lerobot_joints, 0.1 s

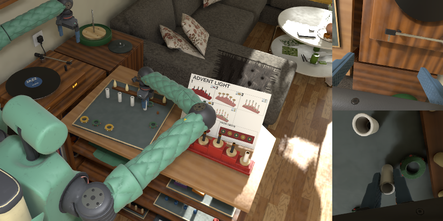R joints 102 20 -109 87 -78 76 -28, 838 25 46, -1 0 -100, 100 3 -1, 20. L joints 111 57 -97 77 98 -102 20, 860 545 290, 0 0 -100, 0 100 0, 110. Torso joints 494. Camera -398 -708 1361, 66 32 -69, 49 -87 6
{"right_j1.pos": 101.9, "right_j2.pos": 20.4, "right_j3.pos": -109.2, "right_j4.pos": 87.5, "right_j5.pos": -78.2, "right_j6.pos": 75.6, "right_j7.pos": -28.1, "right_grip.pos": 18, "left_j1.pos": 110.6, "left_j2.pos": 56.8, "left_j3.pos": -97.0, "left_j4.pos": 76.7, "left_j5.pos": 98.4, "left_j6.pos": -102.2, "left_j7.pos": 20.1, "left_grip.pos": 100, "t1.pos": 494.2}

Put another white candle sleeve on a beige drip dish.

{"right_j1.pos": 103.3, "right_j2.pos": 21.4, "right_j3.pos": -108.3, "right_j4.pos": 88.2, "right_j5.pos": -77.3, "right_j6.pos": 77.1, "right_j7.pos": -28.5, "right_grip.pos": 10, "left_j1.pos": 110.7, "left_j2.pos": 56.8, "left_j3.pos": -97.0, "left_j4.pos": 76.8, "left_j5.pos": 98.3, "left_j6.pos": -102.2, "left_j7.pos": 20.2, "left_grip.pos": 100, "t1.pos": 494.3}
